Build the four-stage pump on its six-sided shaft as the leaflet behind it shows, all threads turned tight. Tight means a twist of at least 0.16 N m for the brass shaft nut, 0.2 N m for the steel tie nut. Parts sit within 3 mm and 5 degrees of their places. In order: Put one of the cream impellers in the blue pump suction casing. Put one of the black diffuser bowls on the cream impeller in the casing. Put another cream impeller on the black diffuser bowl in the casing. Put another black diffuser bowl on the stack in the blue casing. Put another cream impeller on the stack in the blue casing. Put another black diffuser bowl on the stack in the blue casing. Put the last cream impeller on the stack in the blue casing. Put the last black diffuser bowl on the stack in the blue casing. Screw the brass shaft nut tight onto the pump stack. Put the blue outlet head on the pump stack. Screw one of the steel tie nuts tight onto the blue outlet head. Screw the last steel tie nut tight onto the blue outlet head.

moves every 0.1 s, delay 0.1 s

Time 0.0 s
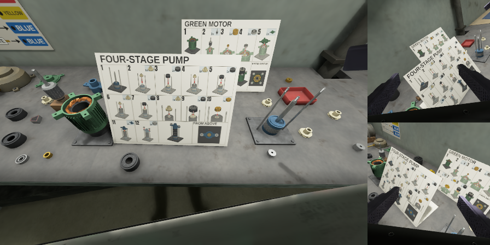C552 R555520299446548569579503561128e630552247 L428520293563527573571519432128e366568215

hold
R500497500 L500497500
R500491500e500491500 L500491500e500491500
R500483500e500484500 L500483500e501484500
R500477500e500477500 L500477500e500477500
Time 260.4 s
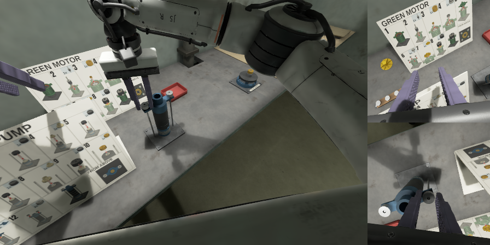C552 R463582331500600500405499470030e535525311 L402552318483582555596500529043e361529238

R500500500500445500500
R500500500501449500500
R500500500501468500500
R500500500500489500500
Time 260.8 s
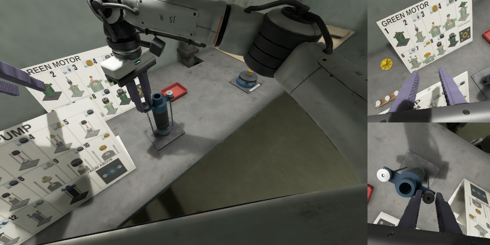C552 R463582331500600500447500415030e535525311 L402552318483582555596500529043e361529238

hold
R500500500500501500470
hold
R500500500500500500500
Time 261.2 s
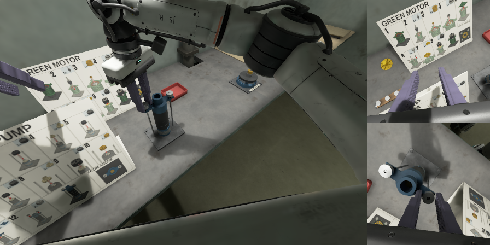C552 R463582331500600500456500410030e535525311 L402552318483582555596500529043e361529238

hold
hold
hold
R500500500500504500500
R500500500500523500500
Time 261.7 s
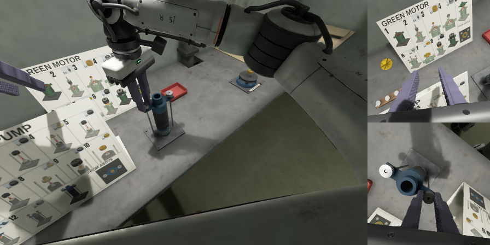C552 R463582331500600500456500410024e535525311 L402552318483582555596500529043e361529238

R500500500500544500500
R500500500500553500500
R500500500500554500500
R500500500500555500500
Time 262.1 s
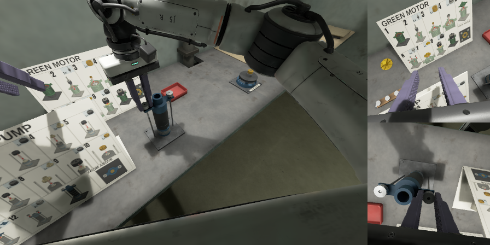C552 R463582331500600500421500438024e535525311 L402552318483582555596500529043e361529238

R500500500500555500500
R500500500500555500500
R500500500500555500500
R500500500500555500500
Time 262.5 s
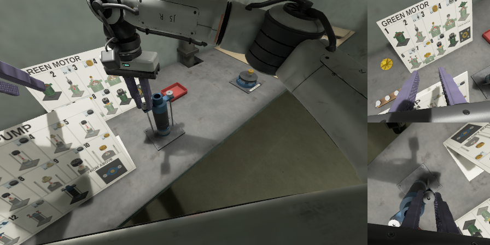C552 R463582331500600500404500527024e535524311 L402552318483582555596500529043e361529238

R500500500500554500500
R500500500500554500500
R500500500500555501500
R500500500500555501500
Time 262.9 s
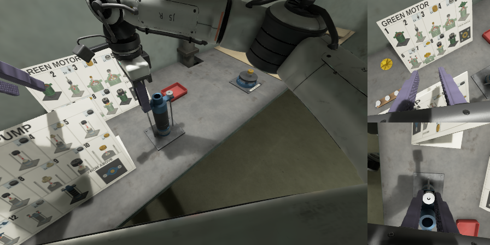C552 R463582331500600501454500589024e535523311 L402552318483582555596500529043e361529238

R500500500500555500500
R500500500500555500500
R500500500500555500500e500492498
R500500500500555500500
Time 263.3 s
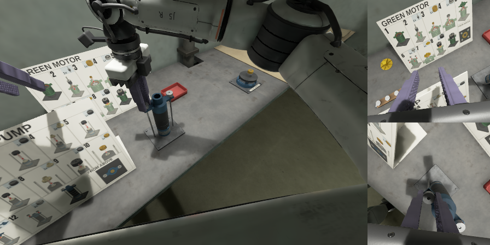C552 R463582331500600501536499593024e535522311 L402552318483582555596500529043e361529238

R500500500500555500500
R500500499500555500500
R500500499500555500500
R500500499500554500500
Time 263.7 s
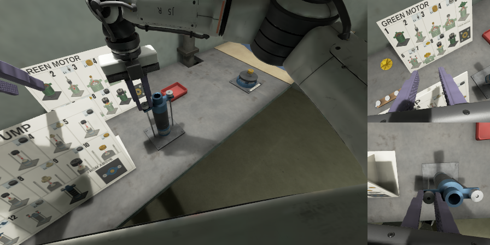C552 R463582331500600501593499536024e535519310 L402552318483582555596500529043e361529238

R500500499500554500500
R500500499500555500500
R500500499500555501500
R500500499500555501500
